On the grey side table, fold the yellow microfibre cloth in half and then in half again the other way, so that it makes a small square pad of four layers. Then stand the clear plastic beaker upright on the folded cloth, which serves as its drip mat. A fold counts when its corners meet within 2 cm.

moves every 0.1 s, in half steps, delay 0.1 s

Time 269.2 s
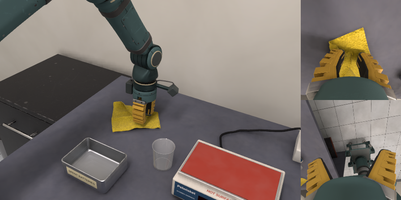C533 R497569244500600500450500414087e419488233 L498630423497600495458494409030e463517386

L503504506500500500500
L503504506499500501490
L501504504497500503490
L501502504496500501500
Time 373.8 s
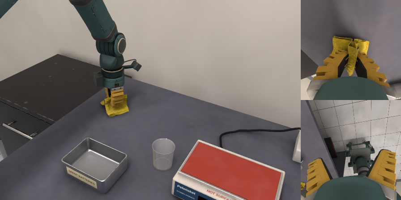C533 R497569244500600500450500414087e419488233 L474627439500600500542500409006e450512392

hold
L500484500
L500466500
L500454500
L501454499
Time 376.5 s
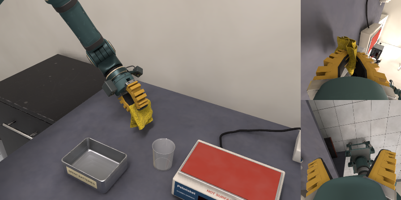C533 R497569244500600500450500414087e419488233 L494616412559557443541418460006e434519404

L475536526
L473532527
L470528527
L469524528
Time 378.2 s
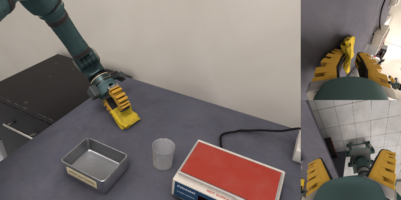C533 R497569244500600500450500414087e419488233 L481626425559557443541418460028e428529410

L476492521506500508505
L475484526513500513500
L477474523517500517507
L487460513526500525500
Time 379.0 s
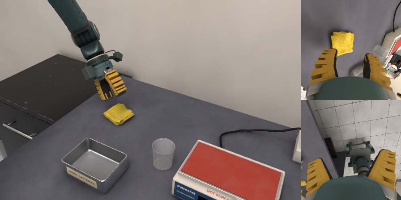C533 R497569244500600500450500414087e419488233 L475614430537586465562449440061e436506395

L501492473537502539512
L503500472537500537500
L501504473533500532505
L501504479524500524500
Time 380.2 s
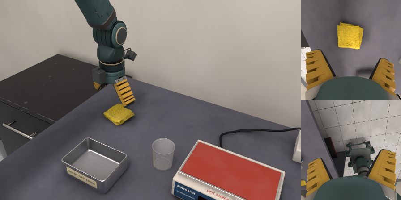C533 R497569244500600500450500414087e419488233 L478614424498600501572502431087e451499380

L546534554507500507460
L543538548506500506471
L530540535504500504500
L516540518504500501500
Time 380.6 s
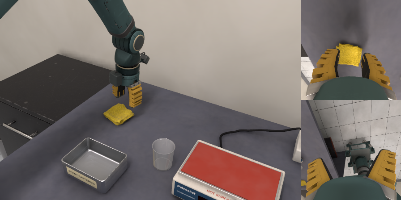C533 R497569244500600500450500414087e419488233 L486622434494600505572507431048e459510384

L506536506
L500524500
L500508500
hold
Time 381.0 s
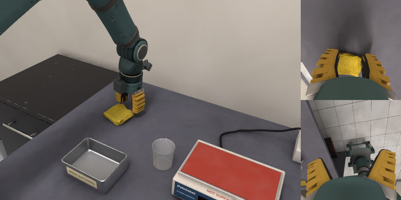C533 R497569244500600500450500414087e419488233 L487627435494600506572508431047e461514386

hold
L497504500
L496510499
L496514499
L499514499
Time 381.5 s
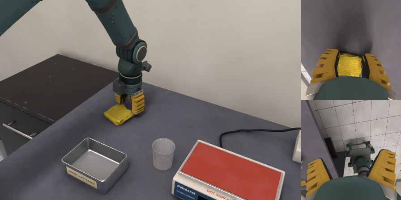C533 R497569244500600500450500414087e419488233 L486629434494600506572508431047e461515386

L500512500499500499500
L500508500499500499496
L501504499500500500500
L503500497501500501492
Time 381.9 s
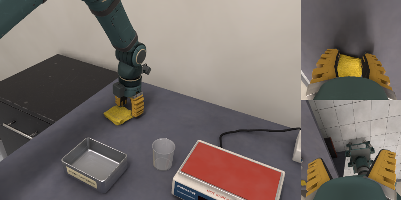C533 R497569244500600500450500414087e419488233 L486630434495600505572507431047e461516387

L504500496
L504500496503500503495
L504500496
L506500494
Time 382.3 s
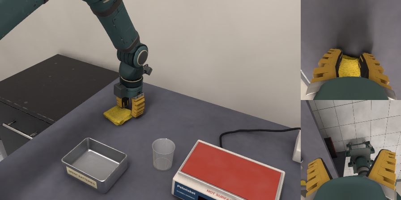C533 R497569244500600500450500414087e419488233 L487630433493600507572509431038e462516385

L503500497501500501500
hold
L501502501500500500496
L501502501500500500509
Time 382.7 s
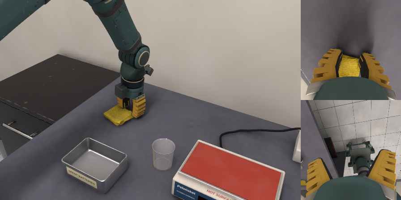C533 R497569244500600500450500414087e419488233 L488630433493599507572510431036e463516385

hold
L500498500
L499492499
L499484499499500499505
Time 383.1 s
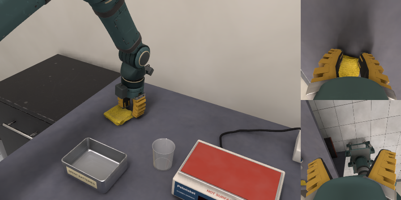C533 R497569244500600500450500414087e419488233 L488630433493599507572510431038e463515385

L500478500494500494500
L500474500491500492512
L496468496491500492500
L491460489491500492518
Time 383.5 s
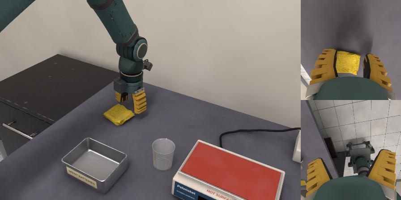C533 R497569245500600500450500414087e419488233 L487624433498600503572503431056e458511386

L484458482
L480460480499500499515
L484464479
L487472482
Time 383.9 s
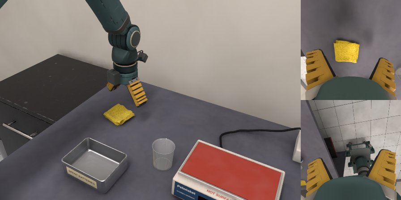C533 R497569244500600500450500414087e419488233 L484616429500600501572500430087e453503382

L491484492
hold
hold
hold
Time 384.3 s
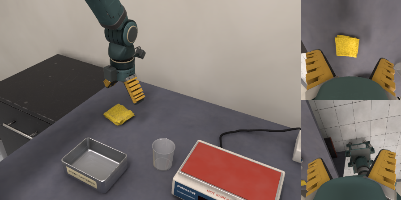C533 R497569244500600500450500414087e419488233 L483614428500600500572500430087e452501381

L510498484500510500500
L518496467500522500500
L528492449500534500500
L535490436500542500500
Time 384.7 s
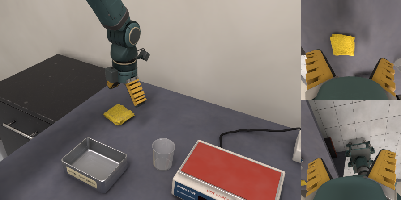C533 R497569244500600500450500414087e419488233 L486613422500600500561500421087e453499379

L541486425500550500500e498480479
L543486422500552500500
L545486418499554501500
L546488416499556501500
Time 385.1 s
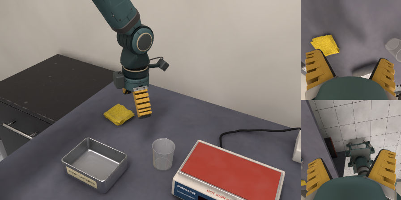C533 R497569244500600500450500414087e419488233 L496610405500600500528500404087e453495374

L545488421500554500500
L543486422499554499500
L542486423499552499500
L538488431500546500500
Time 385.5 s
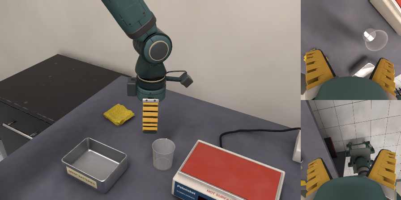C533 R497569244500600500450500414087e419488233 L505607389500600500488500401087e455493369

L532492442500538500500
L524494459500528500500
L511496477500516500500
L504498493
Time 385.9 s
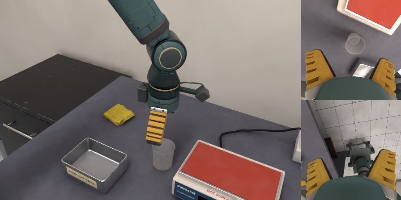C533 R497569244500600500450500414087e419488233 L510606380500600501468501405087e457493366

hold
hold
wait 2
L501512496
L503526492
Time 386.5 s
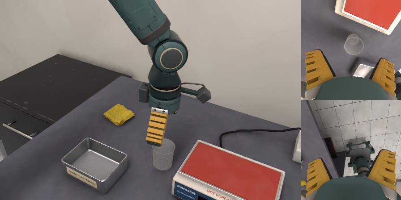C533 R497569244500600500450500414087e419488233 L510606380500600500467501405087e457493366

L504542490
L503552492500500500495
L501556496
L500556497500500500493
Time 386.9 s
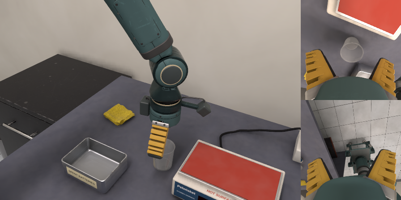C533 R497569244500600500450500414087e419488233 L511617378500600500468500405087e463499368

L500548500
L500536500
L500520500
hold
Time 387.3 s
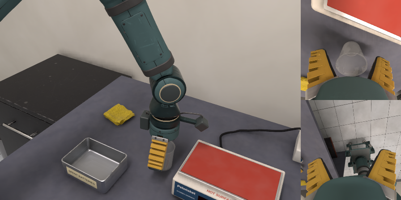C533 R497569244500600500450500414087e419488233 L511624378500600500468500405080e467504369

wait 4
L500500500500500500474
hold
hold
hold
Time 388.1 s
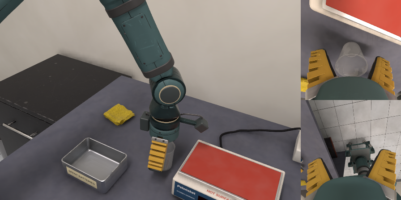C533 R497569244500600500450500414087e419488233 L511624378500600500468500405076e467504369

hold
hold
L500492500
L500478500
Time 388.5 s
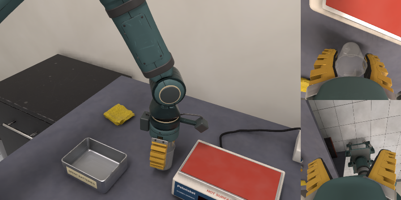C533 R497569244500600500450500414087e419488233 L511624378500600500468500405055e467503368

L500458500
L500442500
L500442500
L500452500
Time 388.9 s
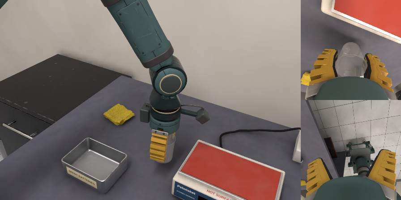C533 R497569244500600500450500414087e419488233 L511615378500600500468501405055e462497367

L500468500
L500486500
hold
hold
